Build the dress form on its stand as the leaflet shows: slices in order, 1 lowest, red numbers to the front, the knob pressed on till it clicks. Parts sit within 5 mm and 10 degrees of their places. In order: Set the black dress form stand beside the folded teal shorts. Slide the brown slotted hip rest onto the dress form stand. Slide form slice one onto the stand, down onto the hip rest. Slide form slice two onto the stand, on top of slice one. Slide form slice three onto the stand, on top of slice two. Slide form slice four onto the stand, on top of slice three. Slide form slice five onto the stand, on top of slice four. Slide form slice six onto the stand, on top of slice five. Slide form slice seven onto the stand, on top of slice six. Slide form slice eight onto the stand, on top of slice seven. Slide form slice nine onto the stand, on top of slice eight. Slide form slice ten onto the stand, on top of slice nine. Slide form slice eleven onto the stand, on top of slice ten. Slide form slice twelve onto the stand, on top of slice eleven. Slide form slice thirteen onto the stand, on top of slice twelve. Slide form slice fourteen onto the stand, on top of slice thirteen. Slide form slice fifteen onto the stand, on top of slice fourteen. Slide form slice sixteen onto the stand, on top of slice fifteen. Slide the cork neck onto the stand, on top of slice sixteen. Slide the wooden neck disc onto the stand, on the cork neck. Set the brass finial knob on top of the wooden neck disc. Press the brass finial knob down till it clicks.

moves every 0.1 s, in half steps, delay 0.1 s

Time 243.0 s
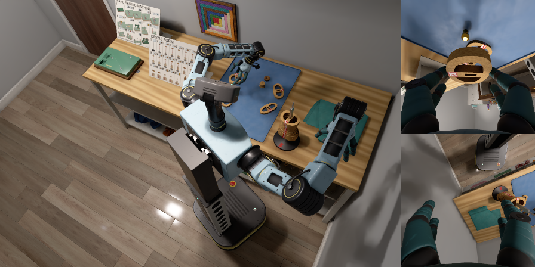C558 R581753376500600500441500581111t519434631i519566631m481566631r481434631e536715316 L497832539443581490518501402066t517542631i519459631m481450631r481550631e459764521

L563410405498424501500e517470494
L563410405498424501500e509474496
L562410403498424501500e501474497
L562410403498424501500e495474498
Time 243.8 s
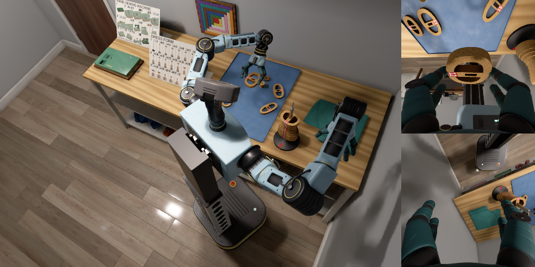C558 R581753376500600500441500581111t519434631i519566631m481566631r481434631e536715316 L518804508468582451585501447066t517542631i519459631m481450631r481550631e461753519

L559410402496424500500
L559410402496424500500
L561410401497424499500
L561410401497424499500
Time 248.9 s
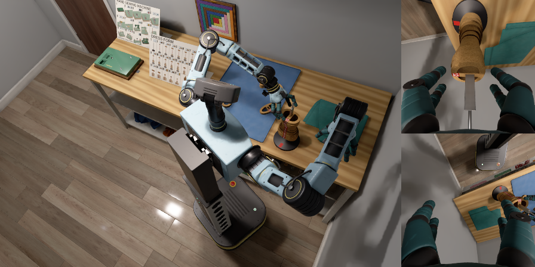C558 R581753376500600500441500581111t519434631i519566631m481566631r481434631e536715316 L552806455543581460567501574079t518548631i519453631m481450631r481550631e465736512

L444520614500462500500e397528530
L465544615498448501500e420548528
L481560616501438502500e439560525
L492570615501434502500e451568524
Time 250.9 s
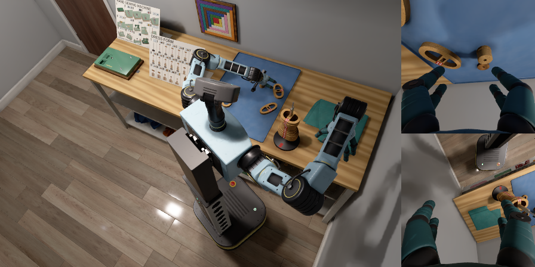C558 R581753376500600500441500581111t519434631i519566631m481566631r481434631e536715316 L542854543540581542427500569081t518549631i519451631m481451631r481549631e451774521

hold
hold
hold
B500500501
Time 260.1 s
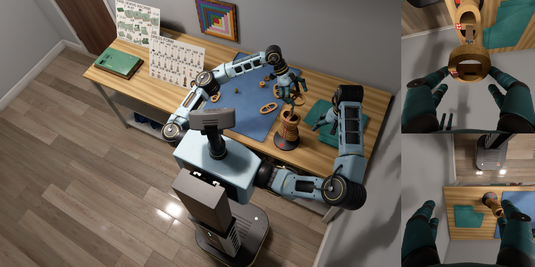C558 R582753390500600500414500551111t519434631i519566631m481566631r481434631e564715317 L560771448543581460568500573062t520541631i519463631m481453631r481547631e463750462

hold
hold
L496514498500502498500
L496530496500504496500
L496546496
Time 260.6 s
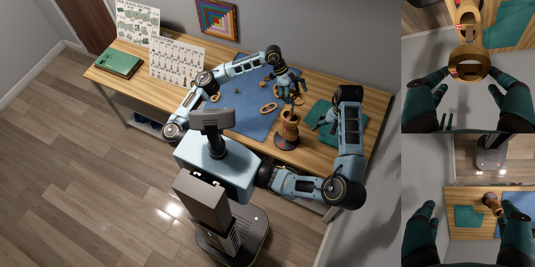C558 R582753390500600500414500551111t519434631i519566631m481566631r481434631e564715317 L560772449543581460568500573062t520541631i519463631m481453631r481547631e463750462

L498556496
L496562498
L496564498
L496560498
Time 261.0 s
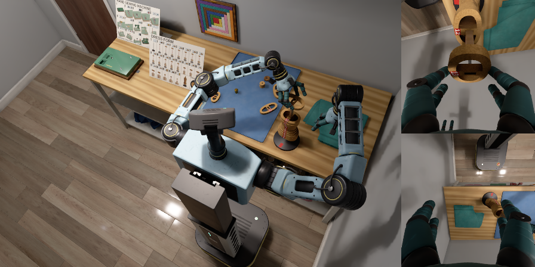C558 R582753390500600500414500551111t519434631i519566631m481566631r481434631e564715317 L560780448544580459569499572062t520541631i519463631m481453631r481547631e462755464

L496552498
L496544498
L496536498
L496536498
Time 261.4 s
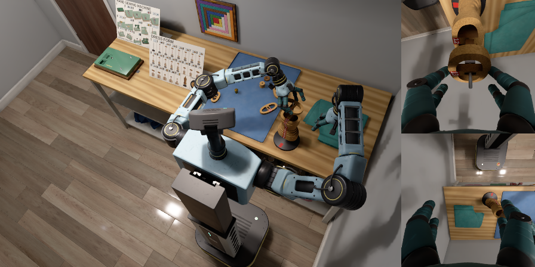C558 R582753390500600500414500551111t519434631i519566631m481566631r481434631e564715317 L560789448544580459569499572062t520541631i519463631m481453631r481547631e460759465

L496540500
L498552500
L496564500
L498562498
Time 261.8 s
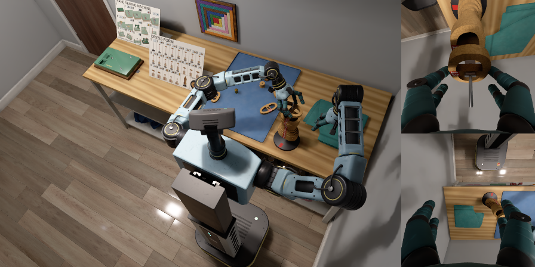C558 R582753390500600500414500551111t519434631i519566631m481566631r481434631e564715317 L560796448544580459569499572062t520541631i519463631m481453631r481547631e460763466

L496552498
L496532498
hold
hold
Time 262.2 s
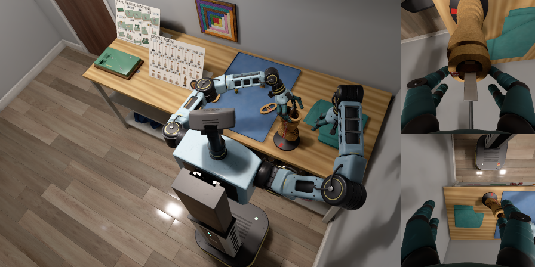C558 R582753390500600500414500551111t519434631i519566631m481566631r481434631e564715317 L560805448544580459569499572062t520541631i519463631m481453631r481547631e459767466

hold
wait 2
Lt499500500i500501500
L496496500
Lt500501500i500499500m500499500r500501500
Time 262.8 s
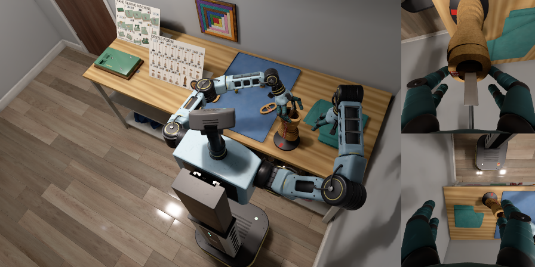C558 R582753390500600500414500551111t519434631i519566631m481566631r481434631e564715317 L560805448544580459569499572062t519541631i519462631m481453631r481547631e459767466

L492494504t501502500i500498500m500496500r500504500
L479490517t501503500i500497500m500498500r500502500
L462482534m500502500r500498500
L437472557t500503500i500493500
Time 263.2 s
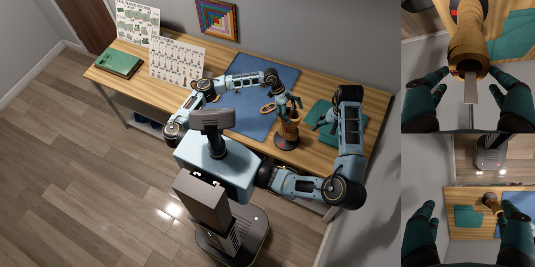C558 R582753390500600500414500551111t519434631i519566631m481566631r481434631e564715317 L559805449544580459569499572067t520544631i519460631m481451631r481549631e458767466

L418466576502504500500t499502500i500494500
L406474591504518502500m500501500r500499500
L403488597508536506500
L409510595514560509500
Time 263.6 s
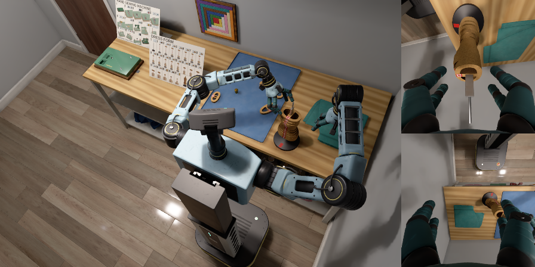C558 R582753390500600500414500551111t519434631i519566631m481566631r481434631e564715317 L548800460543580459571498570076t519546631i519454631m481453631r481547631e449766471

L416530588521578513500
L424542582529590513500
L428546576535594512500
L429548572541594510500
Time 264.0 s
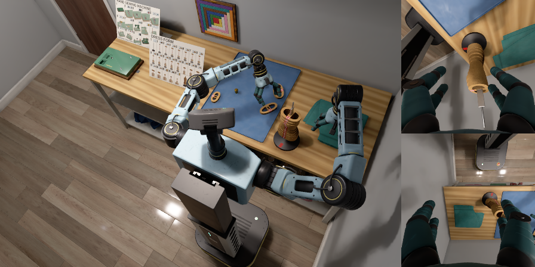C558 R582753390500600500414500551111t519434631i519566631m481566631r481434631e564715317 L534804475523587455592497540076t519546631i519454631m481453631r481547631e451764470

L429548570544594508500
L427548570546596502500
L425550572544596494500
L426552574538598490500
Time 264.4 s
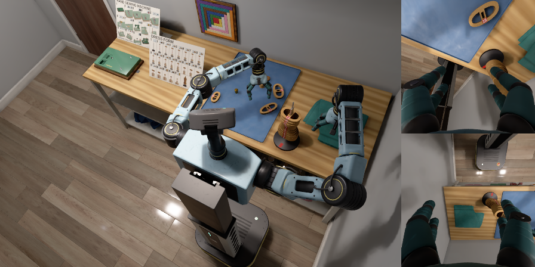C558 R582753390500600500414500551111t519434631i519566631m481566631r481434631e564715317 L523812486500596471599497489076t519546631i519454631m481453631r481547631e454763469

L426552576531598488500
L424554578523598489500
L422554578517600489500
L422554578510602496500
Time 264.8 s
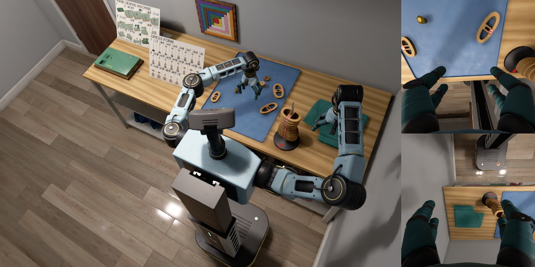C558 R582753390500600500414500551111t519434631i519566631m481566631r481434631e564715317 L511821499495600491579498439076t519546631i519454631m481453631r481547631e443765473

L422554578504602502500
L424554580499602510500
L426554580497602518500
L428554578499600526500
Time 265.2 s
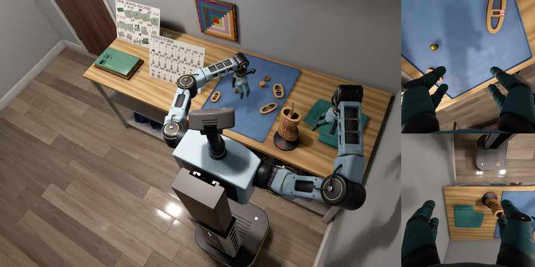C558 R582752390500600500414500551111t519434631i519566631m481566631r481434631e564715317 L499830512493600498534500406076t519546631i519454631m481453631r481547631e437768474

L430552574504598534500
L429552572510594540500
L431550572514594541500
L431550572518594541500
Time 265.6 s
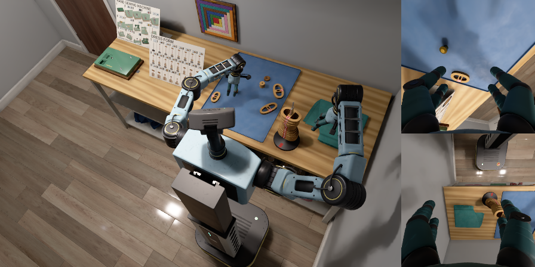C558 R582753390500600500414500551111t519434631i519566631m481566631r481434631e564715317 L487839525478597506480501402076t519546631i519453631m481453631r481547631e441771473

L431550570524594539500
L433556565526590535500
L435560561527582529500
L448558549523566521500
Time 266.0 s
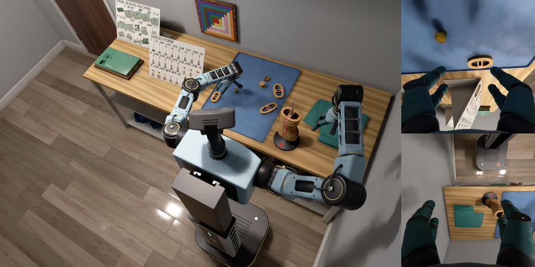C558 R582753390500600500414500551111t519434631i519566631m481566631r481434631e564715317 L476847537467589531434502425076t519546631i519453631m481453631r481547631e438773473

L462550534517548515500
L479532517510528507500
L490516506
hold
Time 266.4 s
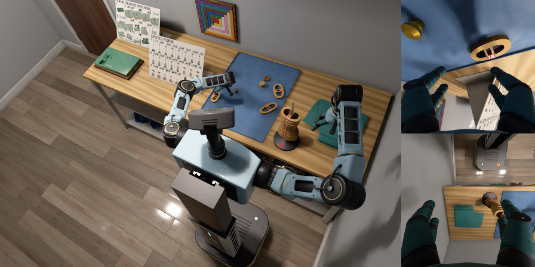C558 R582752390500600500414500551111t519434631i519566631m481566631r481434631e564715317 L469855544470581550414500449076t519546631i519453631m481453631r481547631e432776474

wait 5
L500498498
hold
hold
B501501497
